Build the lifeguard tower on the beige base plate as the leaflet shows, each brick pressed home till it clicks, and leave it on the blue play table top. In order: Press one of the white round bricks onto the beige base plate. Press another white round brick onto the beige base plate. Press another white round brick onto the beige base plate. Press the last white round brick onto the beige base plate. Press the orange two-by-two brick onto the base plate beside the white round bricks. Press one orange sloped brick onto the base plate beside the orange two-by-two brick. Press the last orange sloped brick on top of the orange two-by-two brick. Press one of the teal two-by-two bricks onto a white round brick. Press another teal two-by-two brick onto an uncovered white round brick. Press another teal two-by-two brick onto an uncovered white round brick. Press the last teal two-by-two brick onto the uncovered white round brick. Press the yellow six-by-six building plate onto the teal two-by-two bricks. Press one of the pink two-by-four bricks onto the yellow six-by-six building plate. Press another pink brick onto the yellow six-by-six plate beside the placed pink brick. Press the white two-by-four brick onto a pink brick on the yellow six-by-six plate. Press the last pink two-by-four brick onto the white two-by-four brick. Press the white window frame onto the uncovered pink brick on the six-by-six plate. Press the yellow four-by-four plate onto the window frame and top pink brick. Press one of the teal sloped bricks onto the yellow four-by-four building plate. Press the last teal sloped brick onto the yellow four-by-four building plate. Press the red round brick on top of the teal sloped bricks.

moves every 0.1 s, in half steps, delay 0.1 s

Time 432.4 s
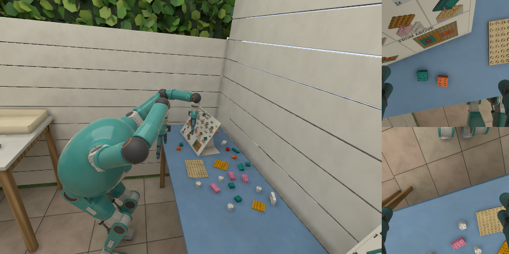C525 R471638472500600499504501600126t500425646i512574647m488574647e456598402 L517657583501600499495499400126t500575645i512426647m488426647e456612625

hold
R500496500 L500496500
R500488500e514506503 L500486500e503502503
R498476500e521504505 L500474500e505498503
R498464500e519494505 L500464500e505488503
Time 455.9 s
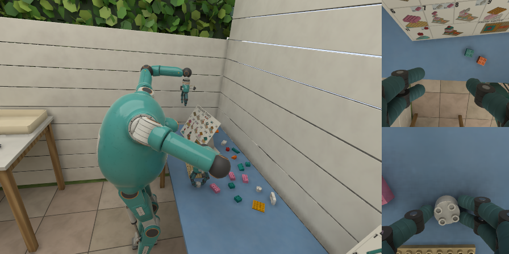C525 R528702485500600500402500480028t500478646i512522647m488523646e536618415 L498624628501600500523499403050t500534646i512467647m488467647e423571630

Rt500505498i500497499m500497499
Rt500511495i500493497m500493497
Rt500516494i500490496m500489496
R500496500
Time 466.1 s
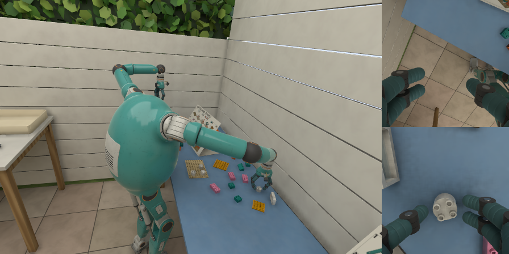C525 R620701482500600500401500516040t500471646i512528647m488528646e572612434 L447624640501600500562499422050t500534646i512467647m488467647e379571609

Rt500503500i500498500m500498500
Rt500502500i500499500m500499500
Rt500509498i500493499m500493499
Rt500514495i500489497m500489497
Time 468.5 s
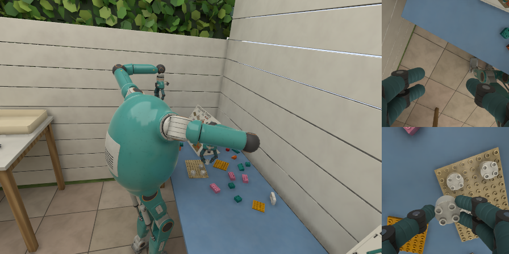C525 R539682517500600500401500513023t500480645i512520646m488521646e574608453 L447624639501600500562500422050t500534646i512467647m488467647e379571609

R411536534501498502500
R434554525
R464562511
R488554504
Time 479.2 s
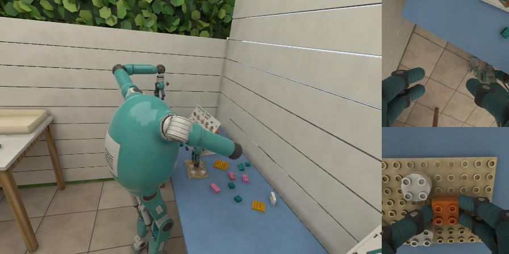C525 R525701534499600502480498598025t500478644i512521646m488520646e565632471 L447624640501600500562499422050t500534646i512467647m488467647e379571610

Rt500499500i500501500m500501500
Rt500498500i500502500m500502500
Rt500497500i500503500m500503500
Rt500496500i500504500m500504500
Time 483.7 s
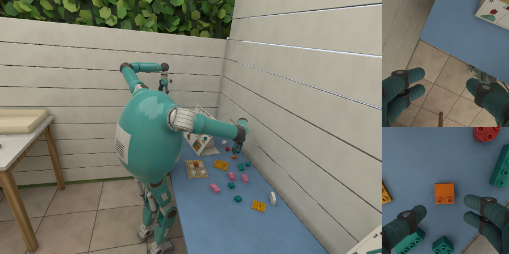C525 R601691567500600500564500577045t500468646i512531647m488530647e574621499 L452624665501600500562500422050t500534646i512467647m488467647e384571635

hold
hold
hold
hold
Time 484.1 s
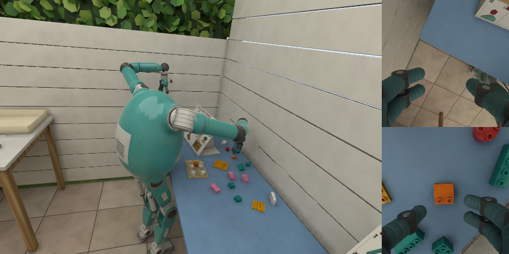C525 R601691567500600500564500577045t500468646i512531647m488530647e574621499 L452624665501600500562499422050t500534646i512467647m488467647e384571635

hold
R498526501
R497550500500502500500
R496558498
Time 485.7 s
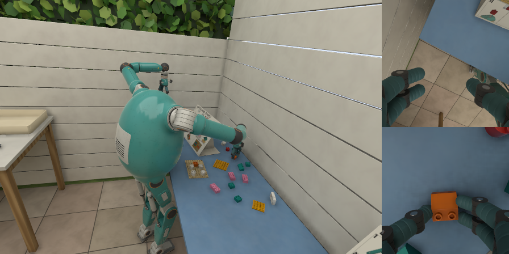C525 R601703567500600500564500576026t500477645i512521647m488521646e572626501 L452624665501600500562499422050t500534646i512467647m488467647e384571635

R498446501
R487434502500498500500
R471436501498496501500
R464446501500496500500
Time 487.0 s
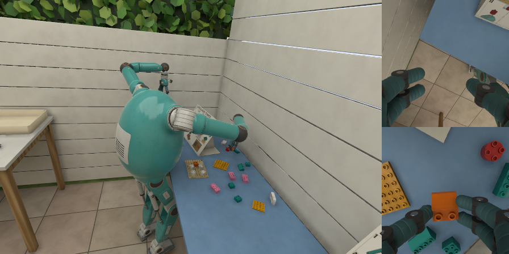C525 R593685567500600500562500578026t500478645i512520647m488521647e575620495 L453624665501600500562500422050t500534646i512467647m488467647e384571636

B500517464
B500521454
B500525446
B501529438
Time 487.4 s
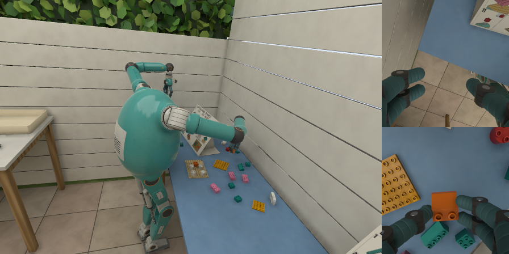C525 R593685559500600500570500572026t500478645i512520647m488521647e568620489 L463624671501600500554500416050t500534646i512467647m488467647e392571648

B501531432
B502534426
B502535423
B502537420
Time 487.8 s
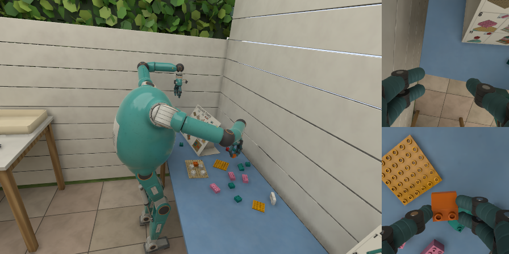C525 R590685542500600500583500556026t500478645i512520647m488521647e552620478 L485624678501600500536499407050t500534646i512467647m488467647e411571669

B502537419
B502537420
B502536422
B501534425
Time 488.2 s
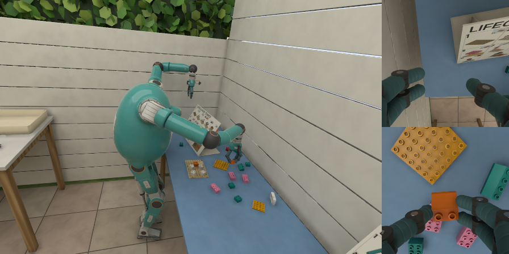C525 R583685523500600500594500535026t500478645i512520647m488521647e531620470 L513624680500600499513499401050t500534646i512467647m488467647e440571690

B501531431
B501529437
B501526443
B501522452
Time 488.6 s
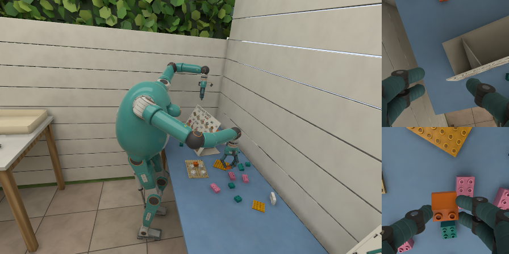C525 R573685508500600500599500514026t500478645i512520647m488521647e511620468 L538624676500600499491499400050t500534646i512467647m488467647e468571701

B500517462
R500500498 B500513472
B500508482
hold
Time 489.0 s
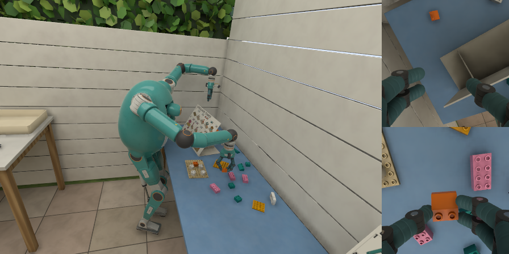C525 R566685501500600500600500502026t500478645i512520647m488521647e499620468 L552624672500600499480499402050t500534646i512467647m488467647e485571705

hold
hold
hold
hold
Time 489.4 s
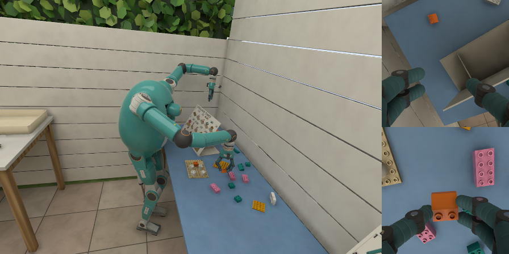C525 R566685500500600500600500501026t500478645i512520647m488521647e498620468 L553624671500600499478500402050t500534646i512467647m488467647e486571705

hold
hold
hold
R481496523500498500500
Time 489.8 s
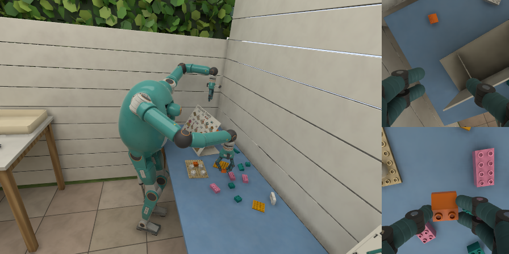C525 R566685500500600500600500501026t500478645i512520647m488521647e498620468 L553624671500600499478499402050t500534646i512467647m488467647e486571705

R459492550500496500500
R442488569500494500500
R432486578500494500500
R427484580500494502500
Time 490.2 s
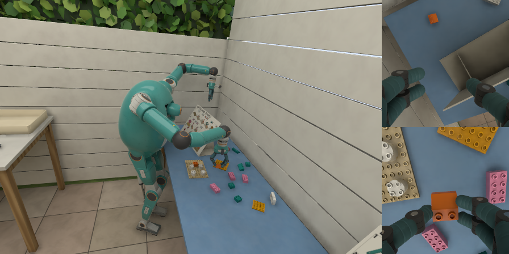C525 R556683511501600499600499505026t500478645i512520647m488521647e497621467 L553624671500600499478499402050t500534646i512467647m488467647e486571705

R423486580502492502500
R421490580502492502500
R420494578500492502500e507510512
R422506574500492502500
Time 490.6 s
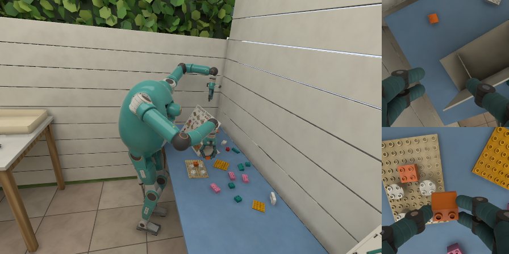C525 R540680529500600500600500510026t500478645i512520647m488521647e496623467 L553624671500600499478499402050t500534646i512467647m488467647e486571705

R424520566502492500500
R435538552502494500500
R456550536500496502500
R477556517500498502500
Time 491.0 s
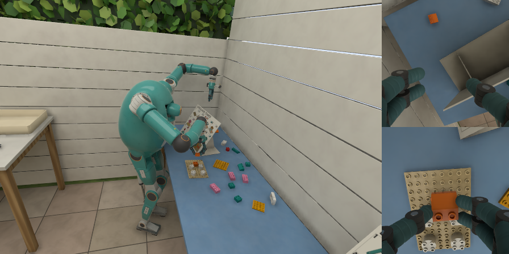C525 R525686541501600500599499515026t500478645i512520647m488521647e497628471 L553624671500600499478499402050t500534646i512467647m488467647e486571705

R492550506
R500528500
R500510500t500517494m500486495
hold
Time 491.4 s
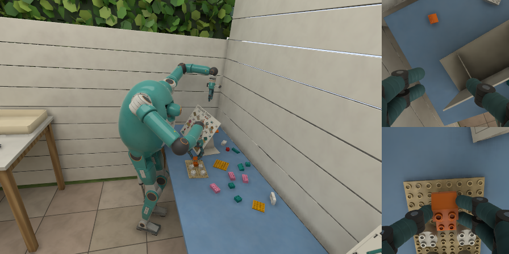C525 R523694543500600500599500515026t500478645i512520647m488521647e496634474 L553624671500600499478499402050t500534646i512467647m488467647e486571705

hold
R500508498500500496500t500519493i500484495m500484494
R500518496502500494500t500521492i500483494m500483494
R498522494
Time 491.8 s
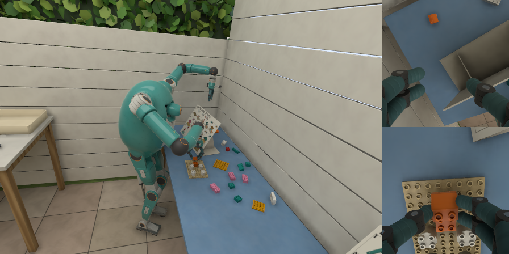C525 R523695542502600500599498515026t500478645i512520647m488521646e495634473 L553624671500600499478499402050t500534646i512467647m488467647e486571705

R500522492i500482494
R502518494
R500512498
R500508500
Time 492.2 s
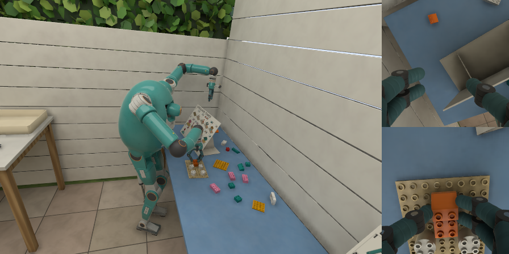C525 R523699541502600501599497515025t500478645i512520647m488521646e493636472 L553624671500600499478499402050t500534646i512467647m488467647e486571705

R500508500
R498512500
R498516498
R498522498
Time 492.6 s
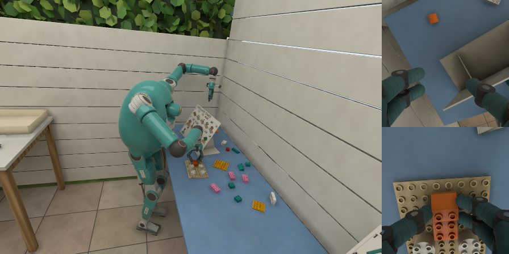C525 R523701541503600501599497516025t500478645i512520647m488521646e493637472 L553624671500600499478499402050t500534646i512467647m488467647e486571705

R496522498
R496520498498502500500
hold
hold
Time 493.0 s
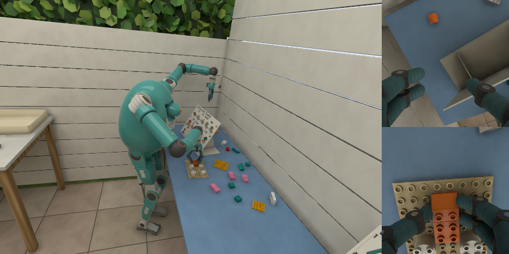C525 R523701541503600501599497515025t500478645i512521647m488521646e492637472 L553624671500600499478499402050t500534646i512467647m488467647e487571705

R498518498500500500500
L502502500500496500500t500499500i500501500m500501500
R498510498 L512522503500478500500t500494499i500505499m500505499
R500502500t500516494i500486495m500487496 L524548505500458500500t500497500i500502500m500502500
R500500500t500505499i500495499m500496499 L534566508500442500500t500492498i500506499m500506499
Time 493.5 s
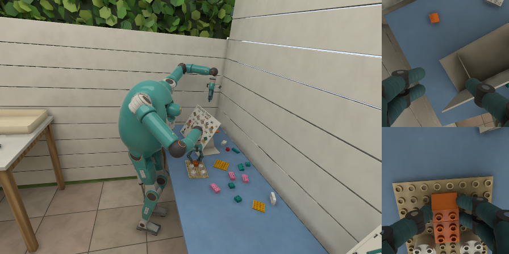C525 R523701541503600501599497515025t500478645i512521647m488521646e492637472 L554626671500600499485499401047t500533646i512468647m488468647e487572705

Rt500499500i500501500m500501500 L535578510500432500500t500501500i500499500m500499500
Rt500498500i500502500m500502500 L537582510500428498500i500499500m500499500
Rt500497500i500503500m500503500 L537584510502426498500
Rt500497500i500504500m500504500 L537584510502426500500
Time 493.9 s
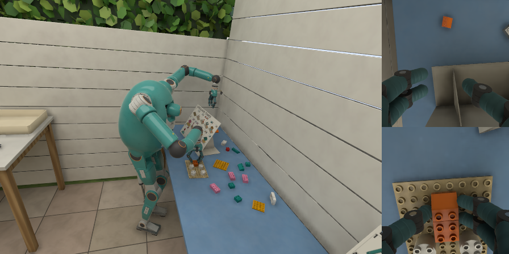C525 R523701541503600500599497515029t500476645i512522647m488523647e492637472 L561642673500600499532499405043t500530645i512470646m488470646e494576704

R500494500t500492500i500508500m500507500 L537586510500426500500
R500464498500496500500t500491500 L540586508500426500500
R498432494500490500500t500495500 L537584510502426500500
R494412470500478500500t500499500i500501499e506438464 L537582510502428498500e541536480
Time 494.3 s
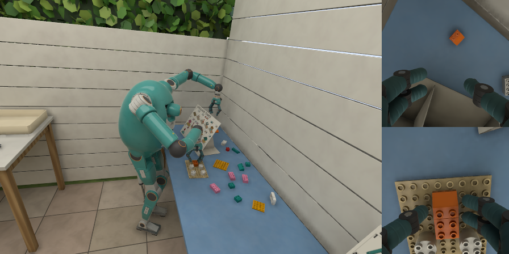C525 R523698541503600500599497516043t500469645i512529647m488529647e493636472 L570660675500600499577500436044t500532645i512470646m488470646e502584702

R487406443500466502500t500499500i500503499m500503500 L537584510502428498500e541538478
R483414417498458502500 L536582508502428498500e541542476
R479426405498456502500i500502500 L530582508500434500500
R477434401498458502500 L518572505500452500500
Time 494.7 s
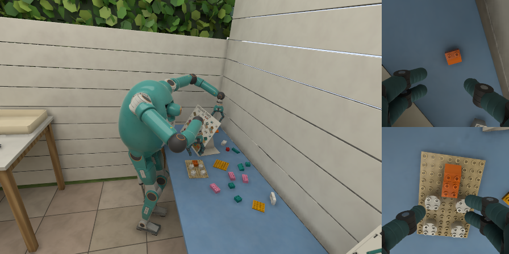C525 R521679530503600501592497538048t500467645i512532646m488532647e491621461 L578678678500600500599500485045t500532645i512470646m488470646e511592697

R478434399498458500500 L508562502500470498500
R478438397498458502500 L502538500502486498500
R478438397498458502500
R478438395500456502500
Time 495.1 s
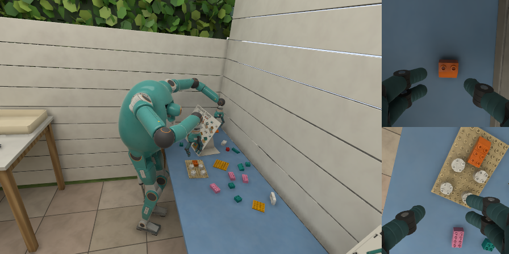C525 R516665508502600500576498565049t500466645i512533646m488533647e475606445 L580691678500600500599500511045t500532645i512470646m488470646e515599694

R478440395500456502500
R478440395498456500500
R478440395498458500500
R480438395498458502500
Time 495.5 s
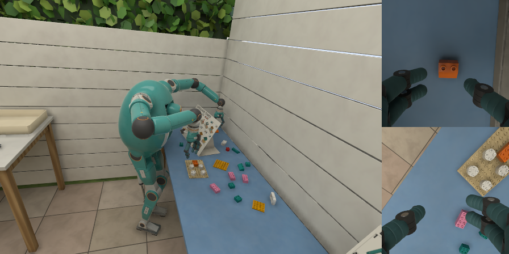C525 R511651486502600501552498585049t500466645i512533646m488533647e453591437 L580691678500600500599500511045t500532645i512470646m488470646e515599694

R480440397498456502500
R478440395498456500500 L500502500
R478440397498458500500
R479444405498460502500
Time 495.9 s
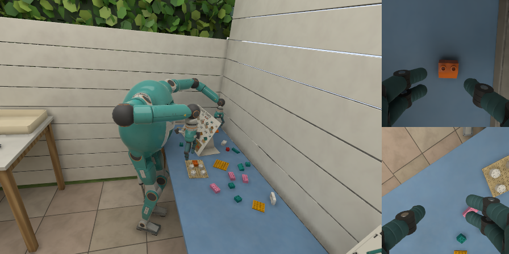C525 R506638463501600501523499597049t500466645i512533646m488533647e435579437 L580691678500600500599500511045t500532645i512470646m488470646e515599694

R483450417498464502500
R486460433498470500500
R489468449498478500500
R494482472
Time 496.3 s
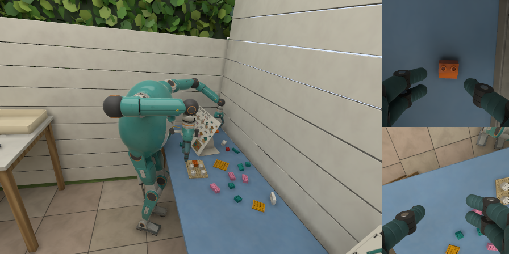C525 R502627445501600501497499600049t500466645i512533646m488533647e427572440 L580691678500600500599500511045t500532645i512470646m488470646e515599694

R499494490500496502500
L500500500
hold
L500504500
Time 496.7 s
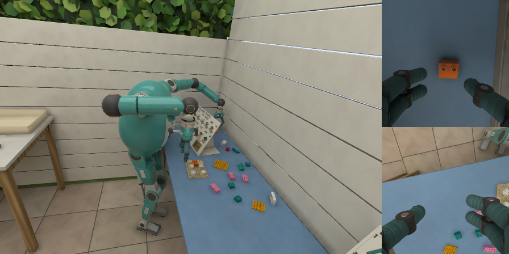C525 R501625442500600501492499600049t500466645i512533646m488533647e427572440 L580691678500600500599500511045t500532645i512470646m488470646e515599694

L504524504500498500500
L508546508
L508552506500498500500
L502542502t500496500i500504500m500504500
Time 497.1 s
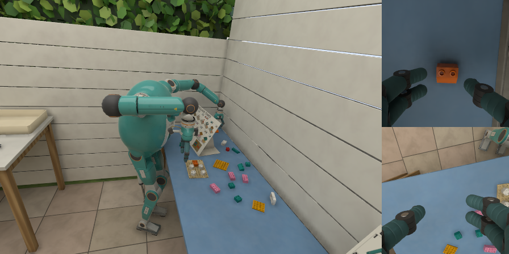C525 R501625442500600501492499600049t500466645i512533646m488533647e427572440 L581696679500600500599500511045t500532645i512470646m488470646e517603693

L500524500
Lt500495500i500504500m500504500
Lt500495500i500504500m500504500
Lt500496500i500504500m500504500
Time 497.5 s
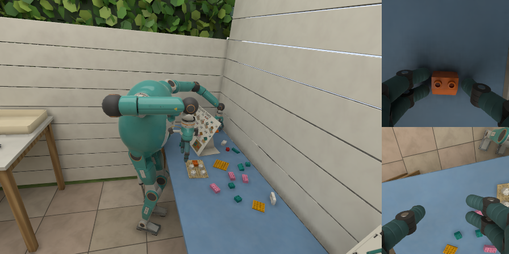C525 R501625442500600501492499600049t500466645i512533646m488533647e427572440 L582702679500600500599500512037t500528645i512473646m488473646e518606692

Lt500496500i500504500m500504500
Lt500496500i500504500m500504500
Lt500501500i500504500m500504500
Lt500497499i500502499m500502499
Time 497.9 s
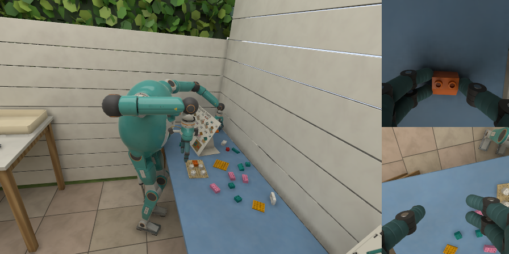C525 R501625442500600501492499600049t500466645i512533646m488533647e427572440 L582702679500600500599500512029t500523646i512477647m488477647e518606692

Lt500489497i500506498m500506498
Lt500482494i500510497m500510497
Li500512496m500512496
L500494498t500483494i500513496m500513496
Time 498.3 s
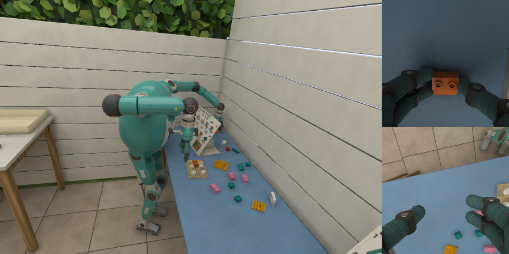C525 R501625442500600501492499600049t500466645i512533646m488533647e427572440 L582702679500600500599500512026t500522645i512478646m488478646e518606692

L498466496500506500500
L499432488500514500500
L494410468498530500500
L485402445498544502500
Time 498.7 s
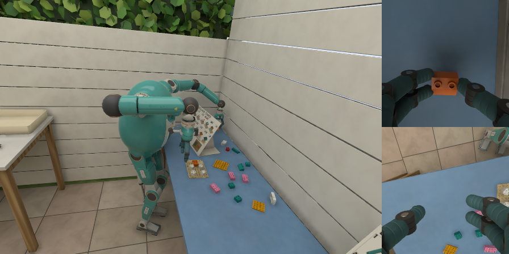C525 R501625442500600501492499600049t500466645i512533646m488533647e427572440 L581692677500600500600500505026t500521645i512478646m488478646e516602693

L482400433500550500500
L482400429500552500500
L484402429500552502500
L482404431500550502500
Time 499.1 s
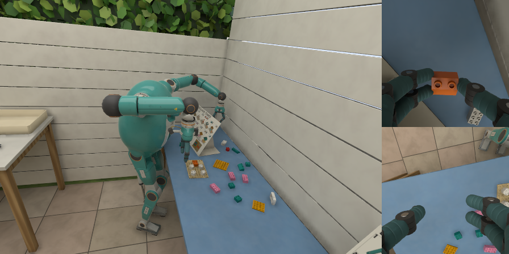C525 R501625442500600501492499600049t500466645i512533646m488533647e427572440 L577671663501600500595499468026t500521645i512478646m488478646e513592696

L480406427500552502500
L480408425500552502500e509466486
L476412421500550502500
L473416416500550500500
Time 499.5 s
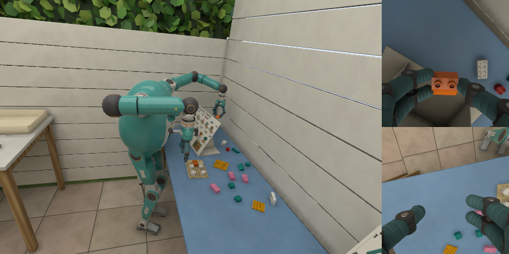C525 R501625442500600501492499600049t500466645i512533646m488533647e427572440 L573651647500600500576500435026t500521645i512478646m488478646e514585694

L471426412498552502500
L467432406498552502500
L462442400500552502500
L458452399500550500500
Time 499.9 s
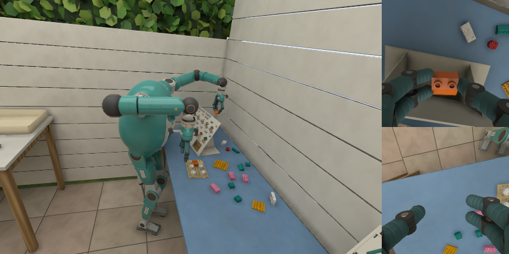C525 R501625442500600501492499600049t500466645i512533646m488533647e427572440 L566635628500600500546500411026t500521645i512478646m488478646e520580688

L456464395500550500500
L452476393500552500500e544488436
L450490391500552502500e544492430
L448504391500550502500e544500424
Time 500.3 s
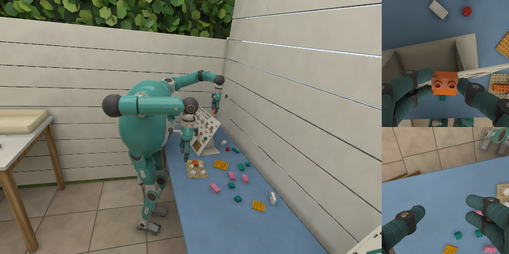C525 R501625442500600501492499600049t500466645i512533646m488533647e427572440 L556628605501600500509500400026t500521645i512478646m488478646e529578676

L450520393498550502500
L452532395498552500500
L454546397498552500500
L455556403500550500500
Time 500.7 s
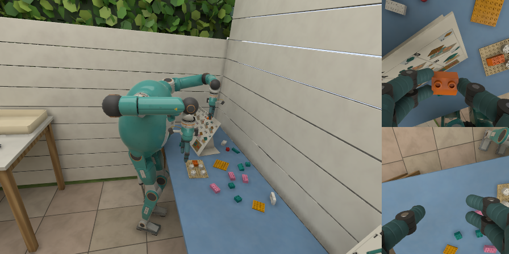C525 R501625442500600501492499600049t500466645i512533646m488533647e427572440 L545633582500600500471500404026t500521645i512478646m488478646e538580658

L459566408500550500500
L463574412498552500500
L465582416498552500500
L466586420498550500500
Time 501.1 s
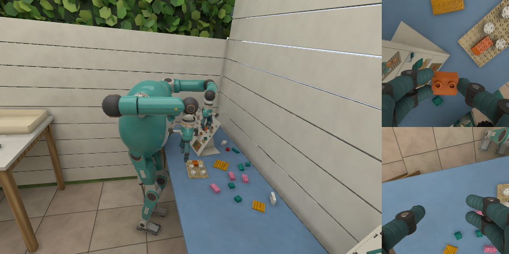C525 R501625442500600501492499600049t500466645i512533646m488533647e427572440 L537648562500600501437501422026t500521645i512478646m488478646e544588639

L466588424498550500500
L468588426498552500500e494546422
L470590426498552500500
L472590428498550500500
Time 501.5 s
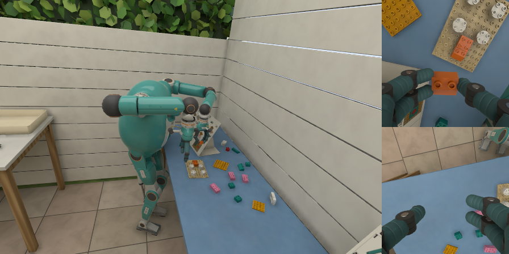C525 R501625442499600501492499600049t500466645i512533646m488533647e427572440 L530667546500600500413500451026t500521645i512478646m488478646e543599621

L473586436498546500500
L479580451498540500500
L487568473498526500500
L496556492
